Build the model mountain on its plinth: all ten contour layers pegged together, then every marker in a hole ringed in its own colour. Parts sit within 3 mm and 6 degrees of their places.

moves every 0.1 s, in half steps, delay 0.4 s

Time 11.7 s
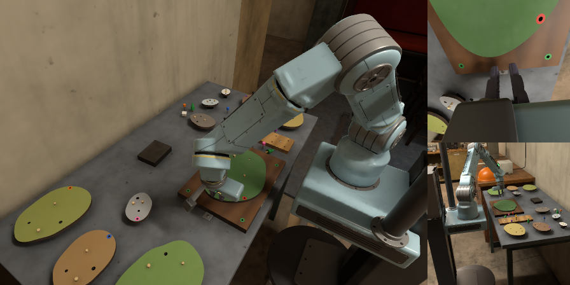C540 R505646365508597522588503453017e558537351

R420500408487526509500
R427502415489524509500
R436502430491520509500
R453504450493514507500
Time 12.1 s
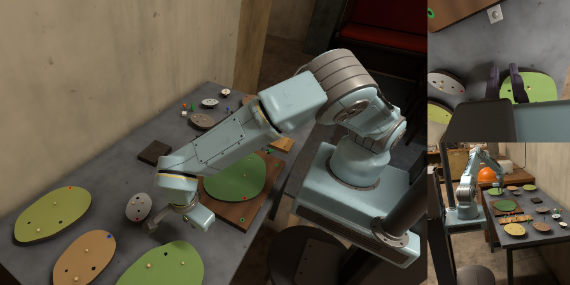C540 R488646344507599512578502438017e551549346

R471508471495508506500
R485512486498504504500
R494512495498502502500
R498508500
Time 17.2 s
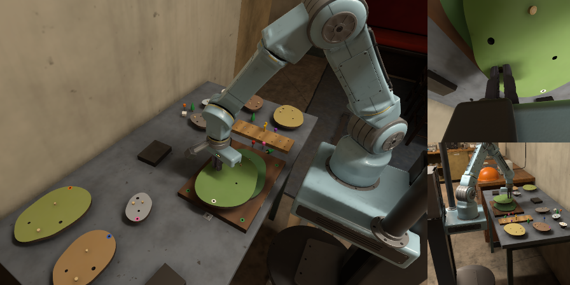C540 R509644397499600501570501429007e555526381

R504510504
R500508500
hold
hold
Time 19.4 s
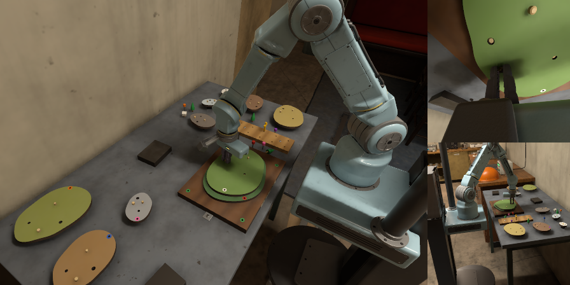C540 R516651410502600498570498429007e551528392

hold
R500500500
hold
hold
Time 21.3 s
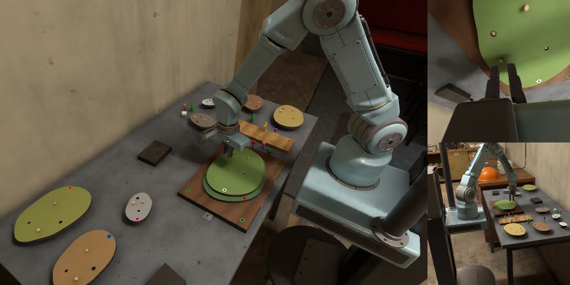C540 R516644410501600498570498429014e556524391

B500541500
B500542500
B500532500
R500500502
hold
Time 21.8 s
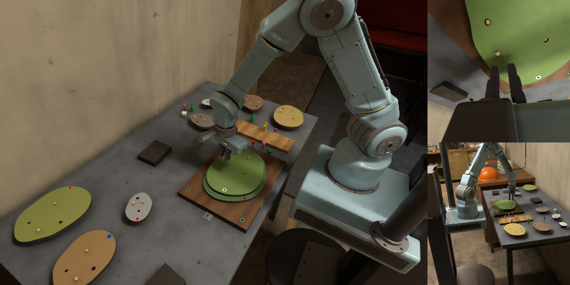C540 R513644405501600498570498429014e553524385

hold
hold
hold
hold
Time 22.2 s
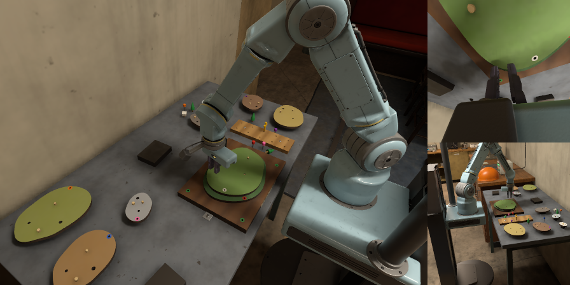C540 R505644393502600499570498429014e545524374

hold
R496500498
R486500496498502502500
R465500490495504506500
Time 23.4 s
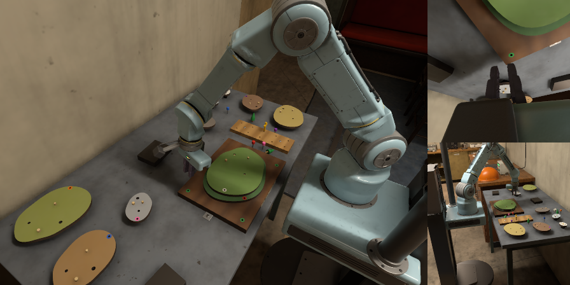C540 R482644387489599489563498423014e540530375

R364498460485516524500
R364498460487516525500
R365496462489516525500
R373496465489514525500
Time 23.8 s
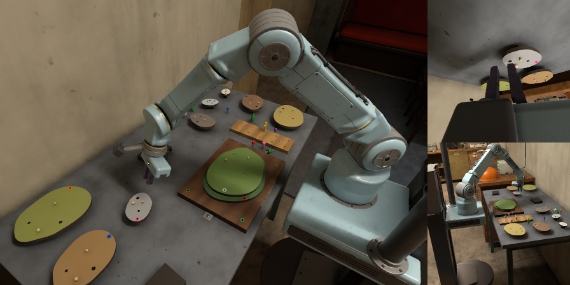C540 R453644378471594480554499416014e530540375

R383496468491514525500
R396498474492512521500
R412500476494510517500
R425500483496510516500
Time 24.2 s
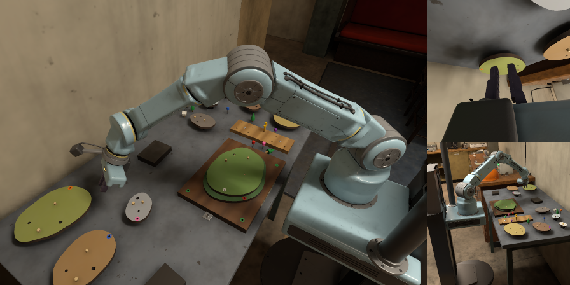C540 R424643370453585477544500410014e520556373

R439508485496508514500
R455520489497506510500
R475524493
R490520497500500504500
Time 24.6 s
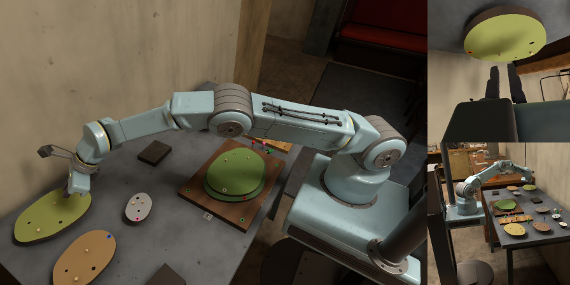C540 R403643364440577477536500407014e512577371

hold
R498502502
hold
R500502500
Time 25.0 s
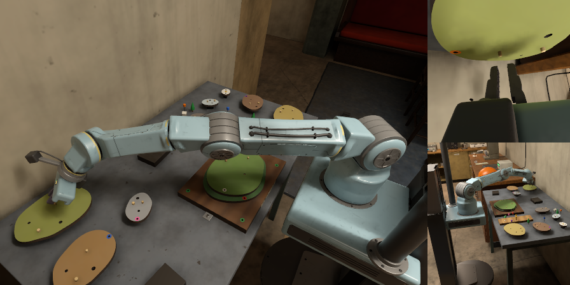C540 R395647361435573478533500406014e509595372

hold
hold
hold
R502504498
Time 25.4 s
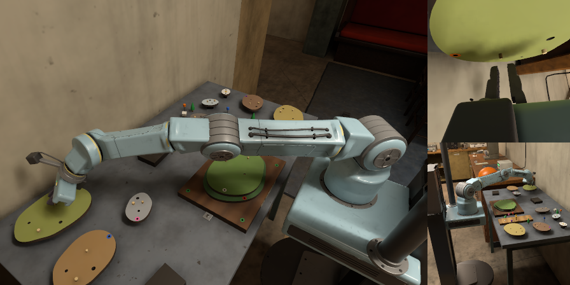C540 R395648362434572478533501406014e509597372

R502510498
R502514498
R500516498
R500514498
R500512500
R500506500
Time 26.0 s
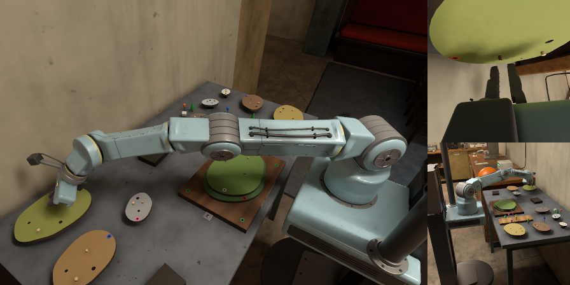C540 R395649361434572477533500406014e509596372

R500502500
hold
hold
R500500500500502500486
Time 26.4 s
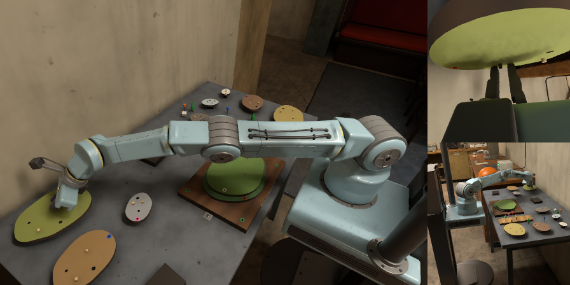C540 R395652361434572478533501406014e509598372

hold
hold
hold
hold
hold
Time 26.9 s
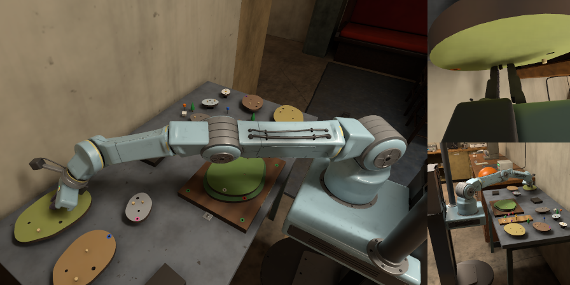C540 R395652361434572478532501405011e509598372

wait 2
R500492500
R500482500500498500500
R504460500500496500500
R512446501500492500500
R530450503500480500500
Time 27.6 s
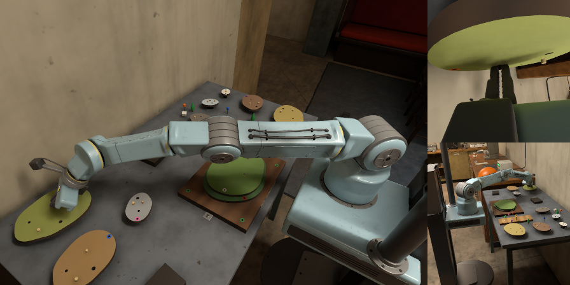C540 R395652361434572478532501405005e509598371

R547468507500468500500
R563484509498456500500
R575492509498448498500
R583498512500442498500
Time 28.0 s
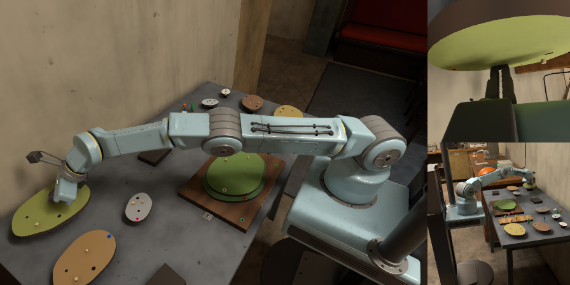C540 R396645361435572476535501406005e510590371

R589498512500438500500
R593498515498436500500
R593498517498436498500
R592500519500436498500
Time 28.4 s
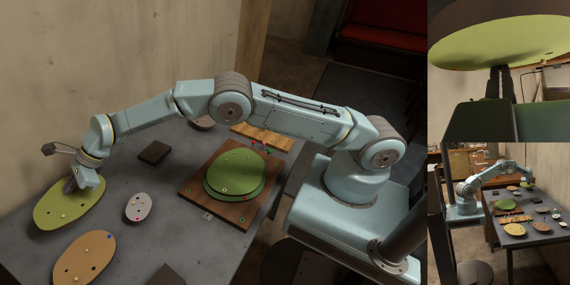C540 R409640364445572458562501421005e513572381

R594500521500436498500
R594500523498436498500
R594502523500436498500
R596502523500434498500
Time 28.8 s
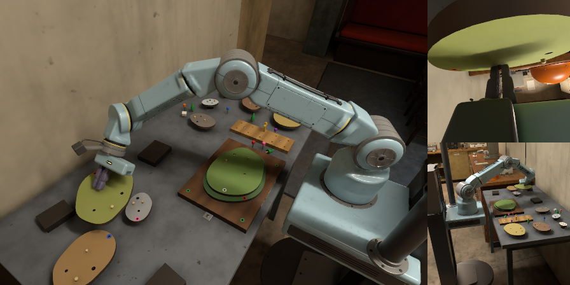C540 R429640367470572438591501458005e517565394

R594500523500436498500
R594500527500436498500
R594500527500436500500
R593502529500436498500
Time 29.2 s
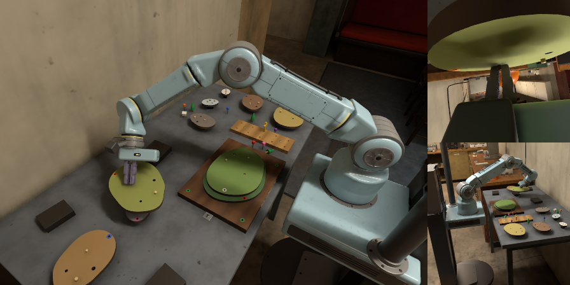C540 R450640371503572431600501504005e519562402

R591500529500436498500
R591500529502436498500
R589500530502436498500
R589502530500436498500
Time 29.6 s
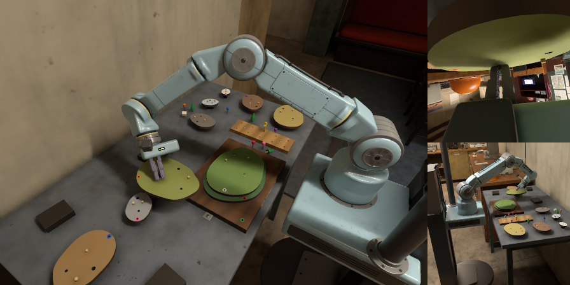C540 R470640376534572440586501550005e522558405

R589500530500436498500
R587500530502438500500
R587500532502436500500
R585500532502436500500
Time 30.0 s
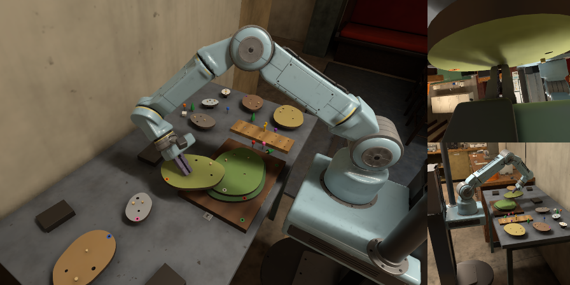C540 R490640382558572463554500584005e525552405

R583500532502436500500e528458483
R575500529502442498500
R565500526502450498500
R546502517500462500500
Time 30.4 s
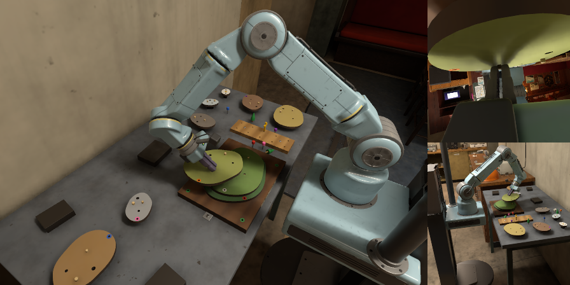C540 R509640389569572494509500600005e530543402

R529504511500476500500
R515510508500488500500
R506514503
R502510500502498500500
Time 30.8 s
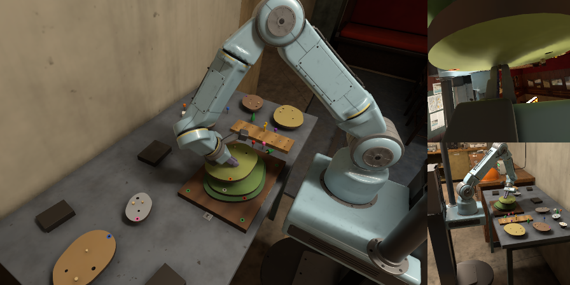C540 R526640395565572523466500594005e536535398

hold
hold
hold
hold
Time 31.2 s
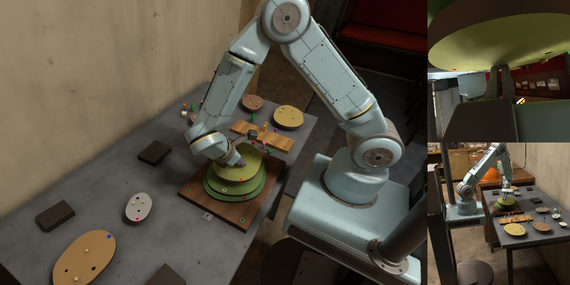C540 R530642396562572530456500590005e537534397

R500504502
R498510502
R498512502502500500500
R500510502502498502500
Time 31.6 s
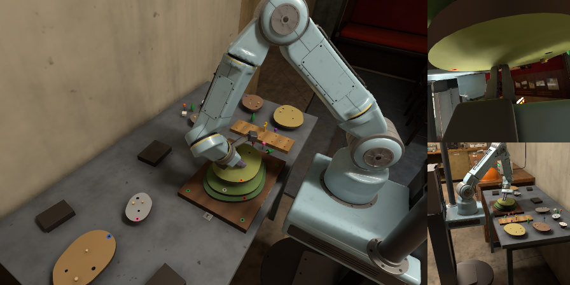C540 R530642396562572532455500589005e536534397

R500508500
R500508500
R500508500
R500508500
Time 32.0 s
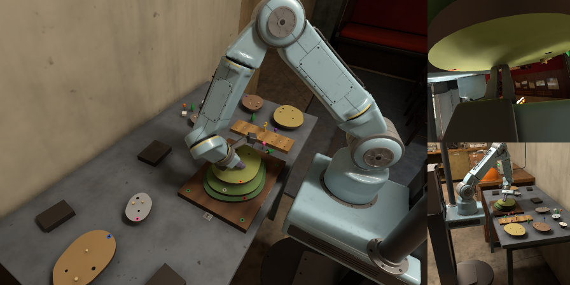C540 R530644397562572532455499589005e535536397

R500508500
R500506500
R500504502
R500502500
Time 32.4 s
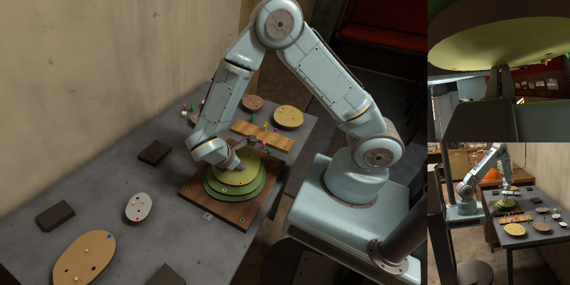C540 R530646397561572533455498589005e534537397

R500502500
hold
hold
R500500500500500500510
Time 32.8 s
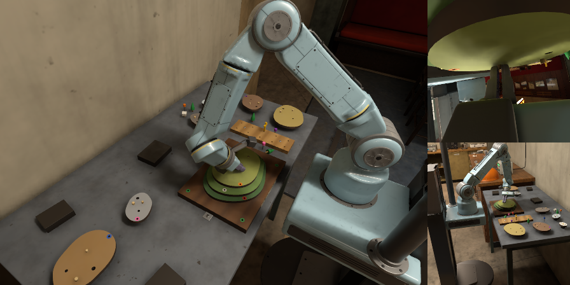C540 R530647397561572532454499589005e533538397

R500500498500500500508
hold
hold
hold
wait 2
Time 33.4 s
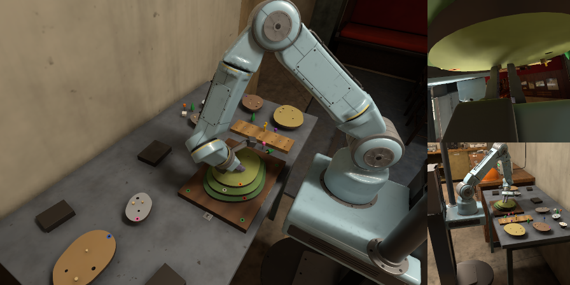C540 R530647397561572533455498589014e533538397

R500490498500500500503
R502480498500500500503
R506466503500504500500
R507456509500508502500
R514466522497518506500
R524484537497532508500
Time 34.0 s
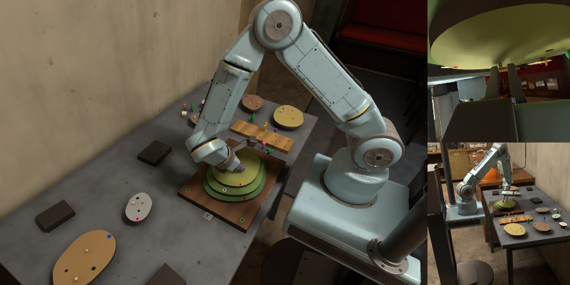C540 R530646396561572533454498589017e534537396

R532496556497546512500
R537500567496554516500
R542502573498560518500
R541502577500564518500
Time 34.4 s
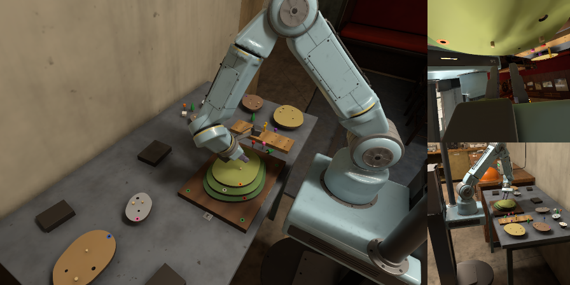C540 R533639400562574525464498593017e540531398

R541502577502564518500
R539502579504564519500
R537502579506562519500
R539502581508562517500e567488548
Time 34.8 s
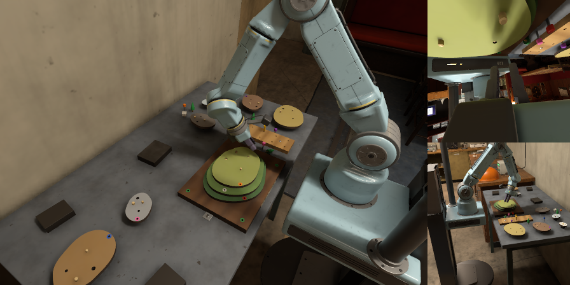C540 R541639415557582498506498600017e551526412

R539502581510562515500
R539500583513564514500
R537500585515564512500
R537502585517562510500
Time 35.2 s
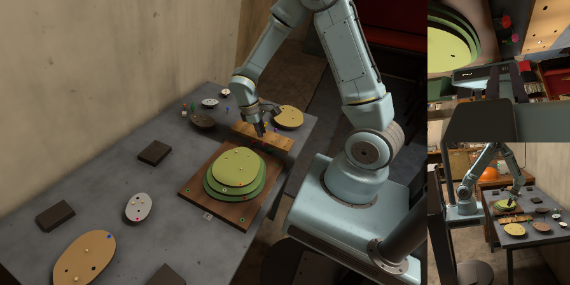C540 R550639432539589477553499585017e565522424

R539502585517562508500
R540500587519564508500
R540500589520564504500
R542500589520562502500
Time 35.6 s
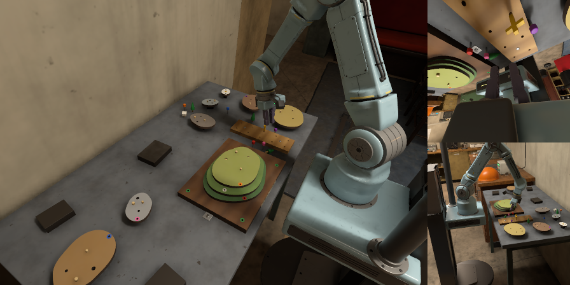C540 R559639451517595473586499550017e577521432

R542502587518562500500
R542504585518562498500
R539512579517556496500
R534522568515548496500
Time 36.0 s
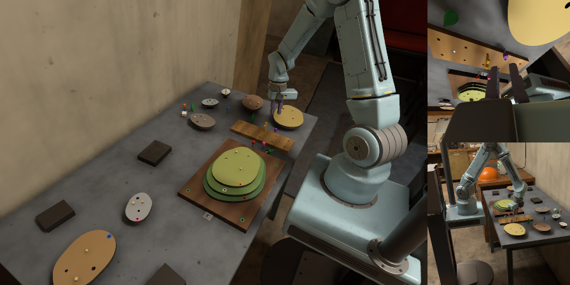C540 R568639470501598483600499503017e585521436

R525534547511534495500
R515540528506520497500
R506530515502510498500
R501518506
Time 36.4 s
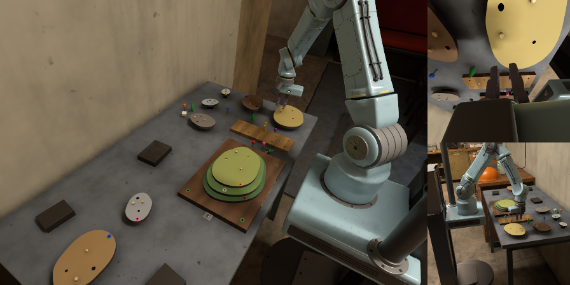C540 R577641488499600496592500460017e587524441

hold
R500502498
hold
hold
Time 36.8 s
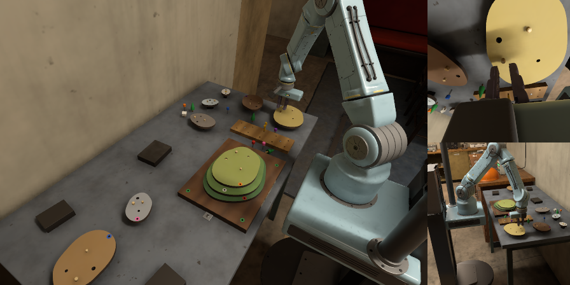C540 R580648494500600500585500448017e584529447

hold
R500502500
R502504500
R504508500
R506512499502498498500
R504516498
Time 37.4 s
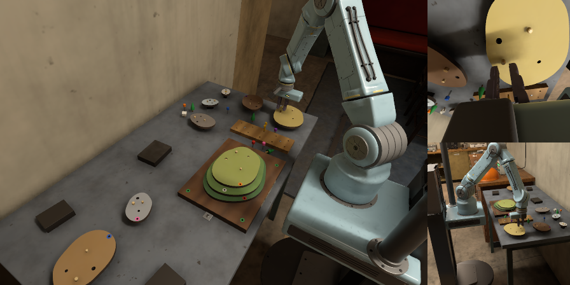C540 R580649494500600500585500448017e584530447

R502514500500500500500
R500510500
R500506500
hold
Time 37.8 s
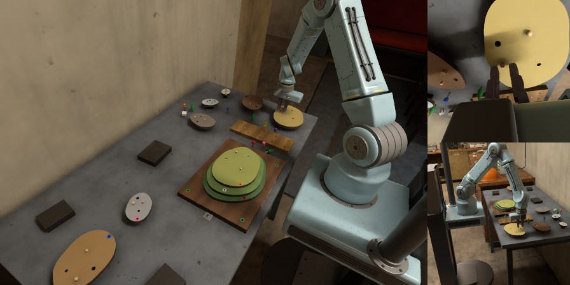C540 R581651494501600500586499448017e584531448

hold
hold
R500500500500500500483
hold
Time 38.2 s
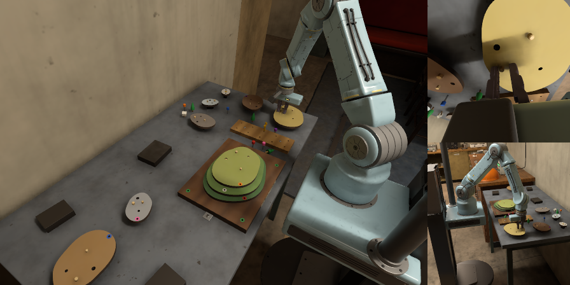C540 R581653494501600500586499448017e584532450

hold
hold
hold
hold
hold
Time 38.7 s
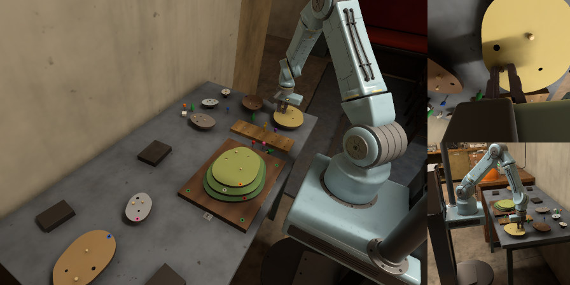C540 R581653494501600500586499448009e584532450

hold
R498492500
R496482496
R490460485
R479440471500502500500
R462432447500504500500
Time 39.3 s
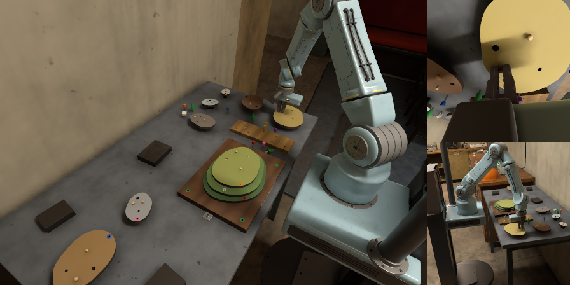C540 R581653494501600500586499448007e584532450

R444438425500506500500
R432460410498506500500
R425480399498508500500
R424494395500508500500e469478434
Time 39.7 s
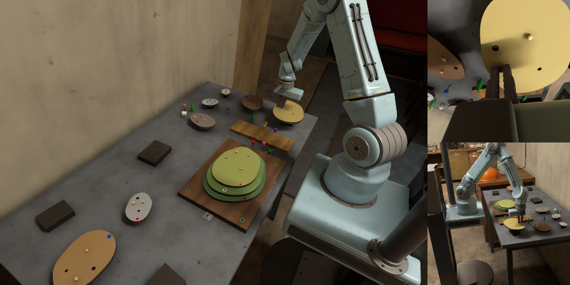C540 R578643489500600501585500447007e583526443

R422498394500508500500
R423500397498508500500
R422500394498506500500
R422500394500506500500
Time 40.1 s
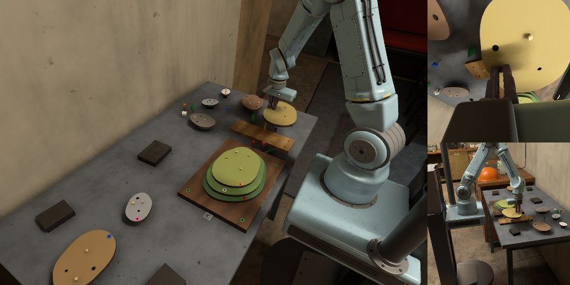C540 R562635469500600501582500443007e577517426

R424500395500508500500
R424500395498508500500
R425500399498508500500
R432502410500506500500
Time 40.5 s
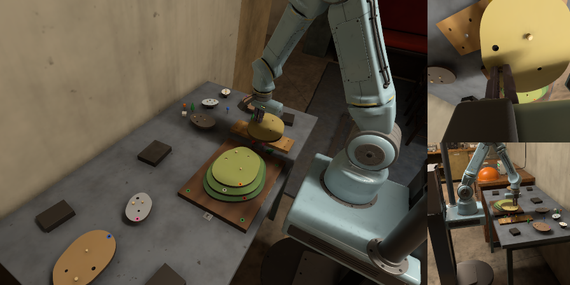C540 R545635446500600501579500438007e569514411

R441506421500504500500
R458518445500504502500
R474530467
R488526484
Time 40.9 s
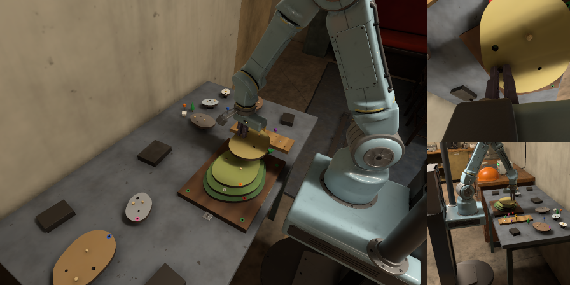C540 R527635423500600501574500433007e562514396

R497516494498500500500
hold
R500502502
hold
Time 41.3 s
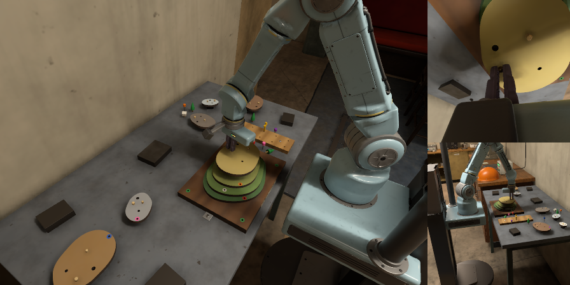C540 R519640412500600501573501431007e555518388

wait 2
R502502500
R502506500500502498500
R502508500498502498500
R500508500498502498500
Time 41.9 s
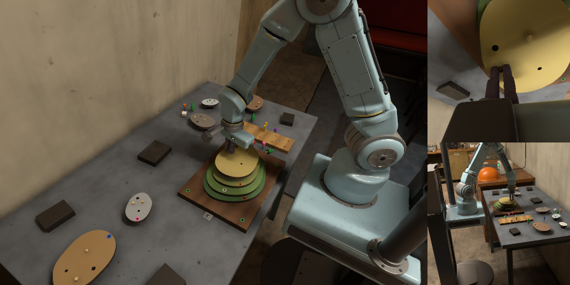C540 R519642412500600500573501431007e553519389

R500508502
R500508500
R500508500
R500508500
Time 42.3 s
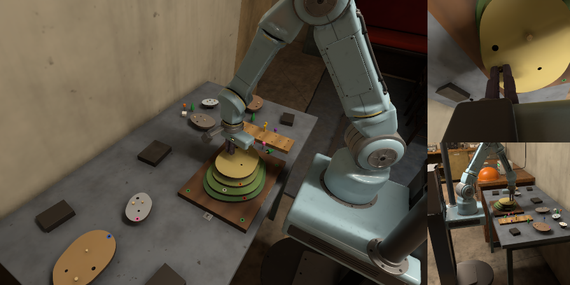C540 R519643412501600500572500431007e552520389

R502506498
R502504498
R500504500
R500504500
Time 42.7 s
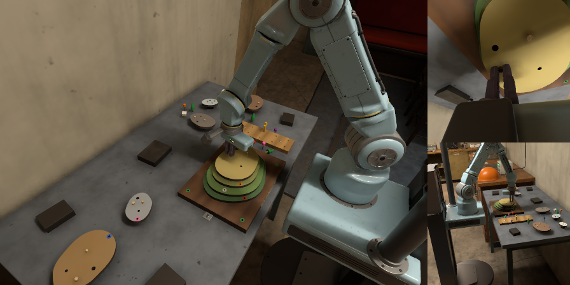C540 R519645412501600500572499430007e550521390

hold
hold
R500502500500500500510
R500500500500500500507
